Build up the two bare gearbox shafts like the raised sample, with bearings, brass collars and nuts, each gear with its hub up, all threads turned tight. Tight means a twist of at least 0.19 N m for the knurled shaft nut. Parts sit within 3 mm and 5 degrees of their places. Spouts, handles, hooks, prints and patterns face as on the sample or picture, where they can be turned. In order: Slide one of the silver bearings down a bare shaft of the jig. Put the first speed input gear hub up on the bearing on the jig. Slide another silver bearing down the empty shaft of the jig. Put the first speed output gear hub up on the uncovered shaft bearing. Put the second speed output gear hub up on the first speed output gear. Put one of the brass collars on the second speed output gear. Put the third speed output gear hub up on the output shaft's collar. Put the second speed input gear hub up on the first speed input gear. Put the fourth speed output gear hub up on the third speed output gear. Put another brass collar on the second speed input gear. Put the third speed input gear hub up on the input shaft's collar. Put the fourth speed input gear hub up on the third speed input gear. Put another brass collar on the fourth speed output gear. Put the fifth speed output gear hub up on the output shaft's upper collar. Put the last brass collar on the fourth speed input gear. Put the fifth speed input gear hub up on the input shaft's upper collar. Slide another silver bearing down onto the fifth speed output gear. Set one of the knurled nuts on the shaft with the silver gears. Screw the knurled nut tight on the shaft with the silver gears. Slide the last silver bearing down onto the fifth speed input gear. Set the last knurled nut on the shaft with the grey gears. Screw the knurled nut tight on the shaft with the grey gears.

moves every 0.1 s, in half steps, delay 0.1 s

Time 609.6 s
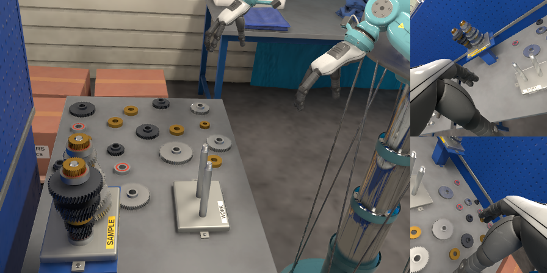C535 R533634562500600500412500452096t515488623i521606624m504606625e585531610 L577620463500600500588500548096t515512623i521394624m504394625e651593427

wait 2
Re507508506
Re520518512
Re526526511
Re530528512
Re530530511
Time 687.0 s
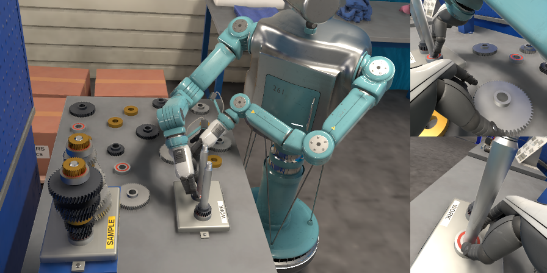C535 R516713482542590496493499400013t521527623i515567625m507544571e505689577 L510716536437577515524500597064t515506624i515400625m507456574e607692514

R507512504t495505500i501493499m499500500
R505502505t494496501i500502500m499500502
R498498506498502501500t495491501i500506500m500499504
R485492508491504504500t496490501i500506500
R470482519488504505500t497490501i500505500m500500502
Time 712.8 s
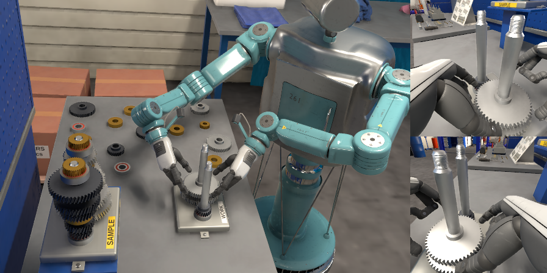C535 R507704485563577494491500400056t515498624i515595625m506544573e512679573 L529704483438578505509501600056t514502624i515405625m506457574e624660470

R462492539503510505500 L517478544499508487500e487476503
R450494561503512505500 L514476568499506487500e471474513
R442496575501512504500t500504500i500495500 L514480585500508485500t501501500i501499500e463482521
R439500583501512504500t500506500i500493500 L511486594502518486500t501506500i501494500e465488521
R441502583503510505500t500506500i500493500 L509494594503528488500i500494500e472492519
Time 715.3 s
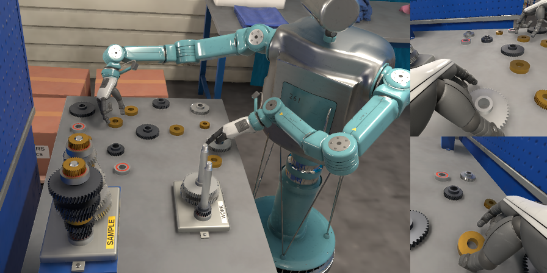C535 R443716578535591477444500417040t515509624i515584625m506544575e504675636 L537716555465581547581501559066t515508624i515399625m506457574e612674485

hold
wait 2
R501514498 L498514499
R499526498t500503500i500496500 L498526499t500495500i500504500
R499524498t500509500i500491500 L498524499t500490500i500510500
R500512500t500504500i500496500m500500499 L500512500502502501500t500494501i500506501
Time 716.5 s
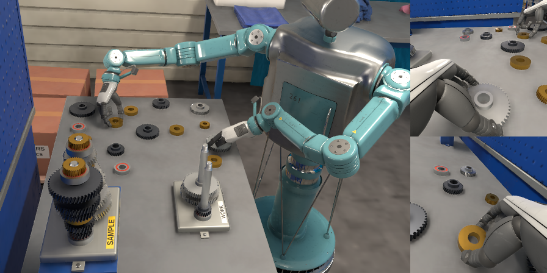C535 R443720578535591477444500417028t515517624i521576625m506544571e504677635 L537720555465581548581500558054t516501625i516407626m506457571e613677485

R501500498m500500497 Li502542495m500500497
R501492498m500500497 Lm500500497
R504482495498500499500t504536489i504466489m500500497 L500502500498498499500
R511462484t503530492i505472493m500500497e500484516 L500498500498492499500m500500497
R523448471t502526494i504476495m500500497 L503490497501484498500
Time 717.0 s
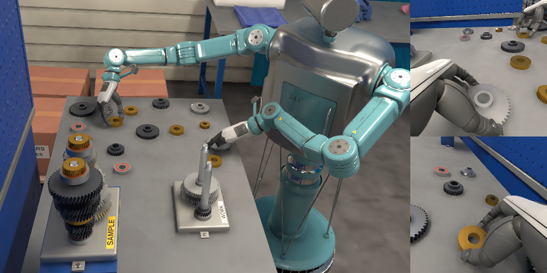C535 R444717576535591476444500417028t517517624i514576625m506544566e504676637 L537720555464581546580501560054t516500625i515406626m506456566e613677486

R538438454t501522495i504479496m500500497 L503478488500478500500
R548432439t500520496i502481496m500501498 L503464480500474500500m500499498e491492504
R554432432t500518497i502482497 L503454466500472500500e493484496
R557438429t500520496i502480496 L505444452500472500500e499480487
R558440427t501524495i503477495 L506438435500472500500e508476477
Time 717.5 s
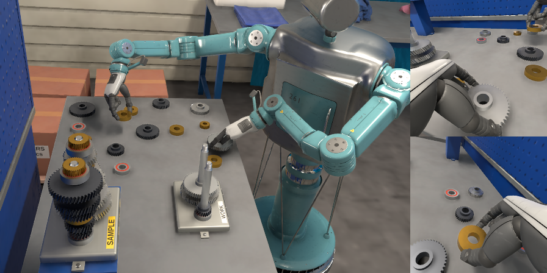C535 R455702563535591477444500417029t516516624i515576625m506545563e504672640 L537713549456581538566500576054t515500625i514406626m506456563e612675486

R558444425t501526494i503475494 L506432425499474502500e515468469
R561446424t502528493i504473493 L506432419499476502500e520464464
R561448424 L507434417500480500500e525464463
R561450422t501528493 L507436415500484500500e530464461
R561450422 L507436415500486500500e534462460
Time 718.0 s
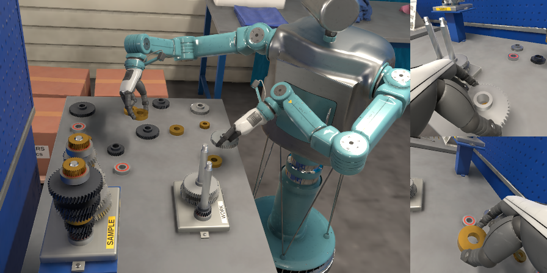C535 R471687542535591476444500417028t516517624i516576625m506545563e500671630 L538696528448581528548500588054t515500625i514406626m506455563e618667476

R561452422 L505436414500490500500e538460461
R563452422 L505436414e544460462
R563456422 L506438412e550462464
R564456420 L506436412e553462465
R564458420t502527494i502474493 L506436412499504502500e554464469
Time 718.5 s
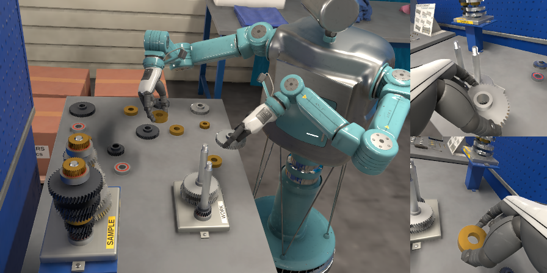C535 R488675521535591476444500417028t515517624i516576625m506545563e497671610 L540679505447581525543500590054t515500625i514406626m506455563e630657466

R564458420 L504438412498508501500e555466474
R564462420 L504438410500512500500
R564464418t502526494i503475494 L506436412500512500500
R567470417 L505438414499512502500
R564474418t502524495i504477495 L504440418499510502500
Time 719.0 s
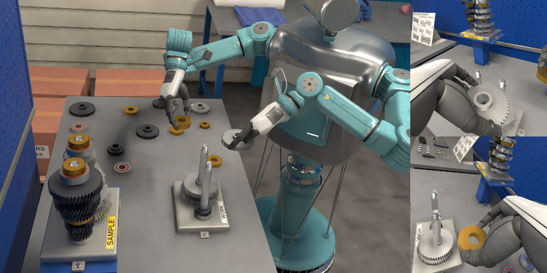C535 R505665499535591477444500417029t515517624i514576625m506545563e500666586 L541663481450581530551500586054t514500625i514406626m506455563e642649461

R558486427 L504450433500508500500
R550500441t502523495i503478495 L503460451500508500500
R531514463t502524495i502477495 L503478476
R516520482t502525494i502476494 L502490492
R506514493i503475494
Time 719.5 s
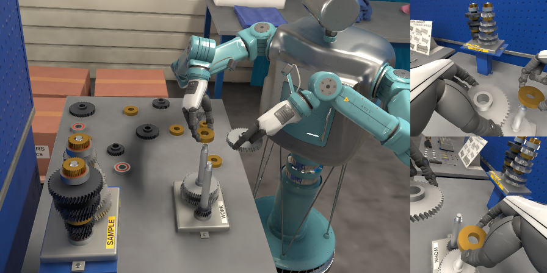C535 R517665484535591477444500417029t515517624i515576625m506545563e505665574 L542654468452581533556500583054t514500625i514406626m506455563e645646460

hold
hold
hold
R499508502
R499518502
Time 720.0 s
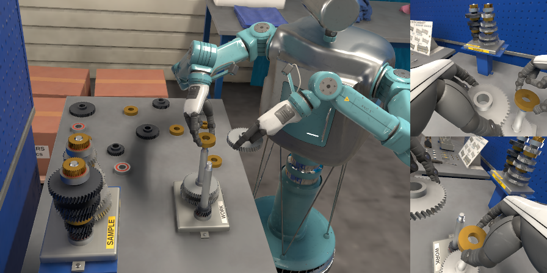C535 R518667483535591476444500417029t515517624i515576625m506545563e505666574 L542654468451581533556500583054t514500625i514406626m506455563e645645460

R499528502
R499532502
R499534502
R500536500
R500544500 Lt504458495
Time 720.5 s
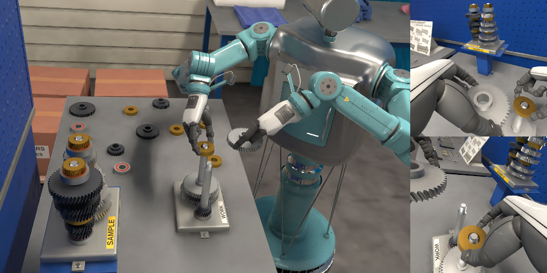C535 R518675483535591476444500417029t516517624i515576625m506545563e506671577 L542654468451581533556500583054t514500625i514406626m506455563e645646460

R500558500
R500572500
R500580500
R499574502
R499558502
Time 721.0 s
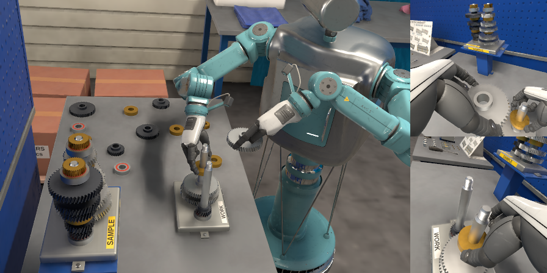C535 R518696483535591476444500417029t516517624i515576625m506545563e508681582 L541654468451581533556500583054t515500625i514406626m506455563e645646460

R500538500
R500522500t500519496i502482496 L499498502
R500512500t500507499i501494499 L490502506
Rt500499500i500501500 L480510513
Rt500499500i500501500 L466518524
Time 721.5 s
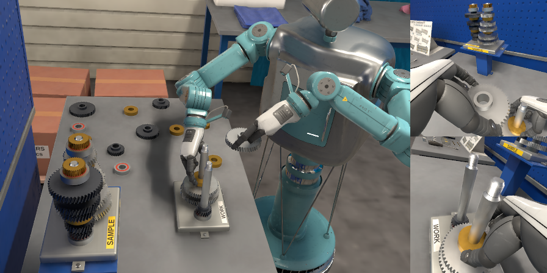C535 R518700483535591476444500417031t516515624i515577625m506545563e509684583 L539655469451581533556500583054t515500625i514406626m506455563e643646461

Rt500499500i500502500 L454524531e457502511
R495498505t500498500i500502500e493494504 L442530538e448502516
R487492509t500495500i500505500m500500502 L437532540
R476484518t500493500i500507500m500499506 L441530540
R463486527m500500506 L449526534498498499500
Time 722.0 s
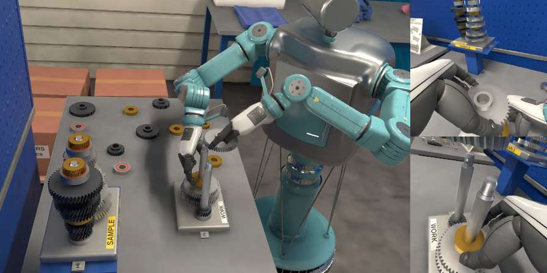C535 R515699485535591476444500417038t516510624i515583625m506544565e508683585 L525663479452581533556500583054t515500625i514407626m506455563e630648466

R447496541t499498500m500500506 L464518525
R436510551t499501500i501500500m500500505 L477512516
R435520553m500499505 L490504507
R440528552t500501500i500499500
R451524542
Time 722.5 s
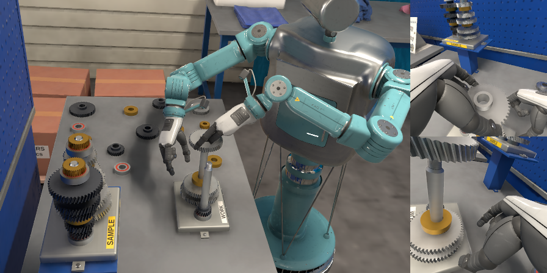C535 R499702498535590476444500417040t515509624i515585625m506543574e504682598 L519667483451581532555500583054t515500625i514407626m506455563e624649469

R462516531
R479508517
hold
hold
hold
L500504500498502499500
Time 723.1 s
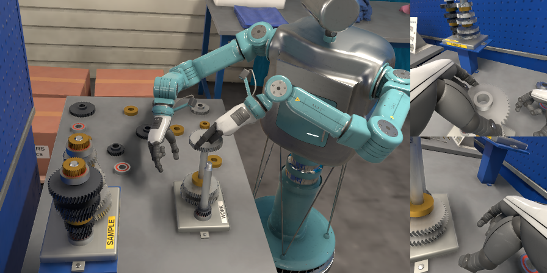C535 R494704502535591476444500417040t515509624i515584625m506543574e503682602 L519667483451581532555500583054t515500625i514407626m506455563e624649469

L498512499494502498500
L498524499
L500530500
L502534501
L502534499e507516498
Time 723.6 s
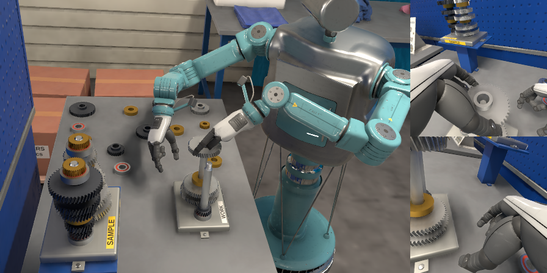C535 R494704502535591476444500417040t515509624i515584625m506543574e503682602 L518673483452582530556502583054t516501625i514407626m506455563e624653469

L501540498e506518500
L500548500e506524500
L500560500t501457495e506532502
L500570500e507538504
L501562498e507534506
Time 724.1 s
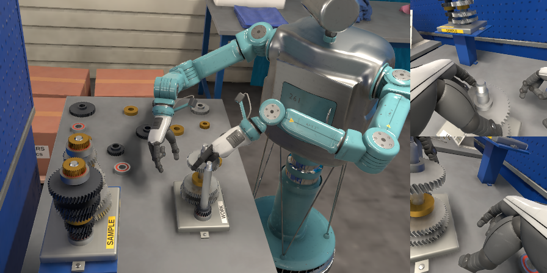C535 R494704502535591476444500417040t515509624i515584625m506543574e503682602 L519688483452583530556502583054t515500625i514407626m506455563e626660469

L501548498e505526504
L501532498e503516503
L501522498t502467499i503532499e501510502
L500508500t501489501i501511501e500504500
Lt500501500i500499500e500502500
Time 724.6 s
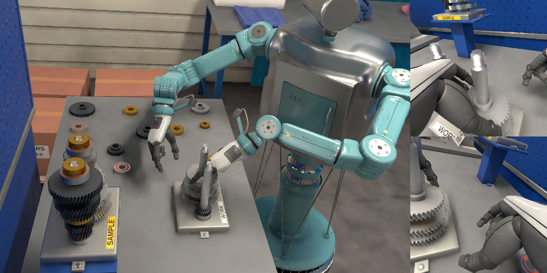C535 R494704502535591476444500417040t515509624i515584625m506543574e503682602 L519696483452582530556502583055t515501625i515407626m506455563e627665470

Li499499500
Lt499501500i499498500
L500494500t499501500i500498500
L500482500t500503500i501496500m500500502
L500460500t500504500i501495500m500501506
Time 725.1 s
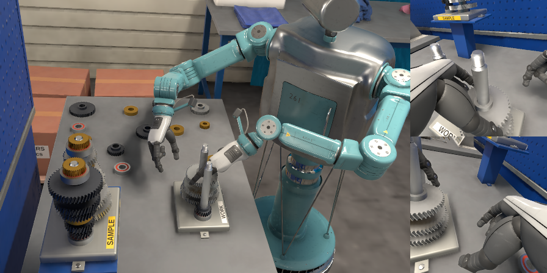C535 R494704502535591476444500417040t515509624i515584625m506543574e503682602 L519695483452582530556502583061t515505624i514402626m506456564e626664470

L500438500m500502507
L500416500m500501507e491452493
L501400498i500498500m500500505e491440493
L508398488497500495500e493434494
L514406471494500490500m500499502
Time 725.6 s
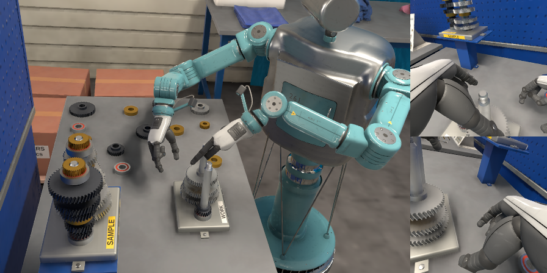C535 R494704502535591476444500417040t515509624i515584625m506543574e503682602 L520670481454584529556502583065t515508624i515399625m506457573e625651468

L527426447494500486500
L536446431494500484500t500497500i500504500
L535464435494500486500t500492500i500510500
L524472451493500488500t500488500i500513500
L512484472t500489500i500512500
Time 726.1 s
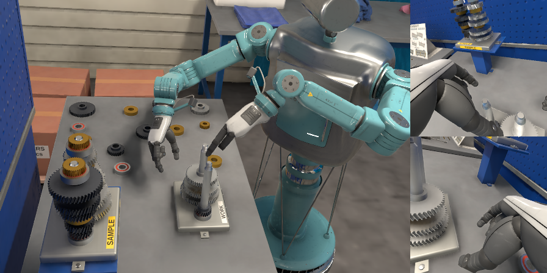C535 R494704502535591476444500417040t515509624i515584625m506543574e503682602 L527659466465590524556500583050t515498625i515410625m506456574e627641467

Lt500490500i500506500
Lt500496500i500504500
Lt501500500
Lt500494500i500509500m500500499 B500500499
Lt499500500i500502500m500500501 B500497492
